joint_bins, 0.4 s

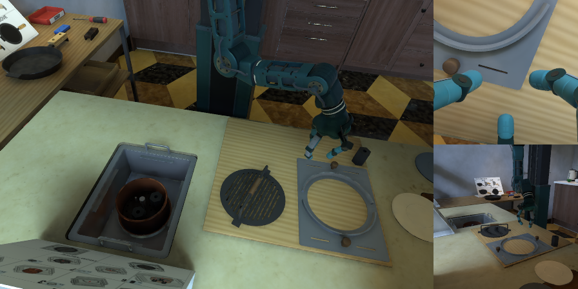R joints -73 6 100 9 -68 167, 185 385 862, 1 -1 -100, -8 -100 1, 55, tips 0 -36 153, 31 18 153, -31 18 153. Torso joints 755. Base. Camera 813 238 1465, -65 -18 -73, -32 95 5

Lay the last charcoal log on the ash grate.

101 172 66 134 145 117 95 128 128 128 128 128 128 128 128 128 128 128 128 128
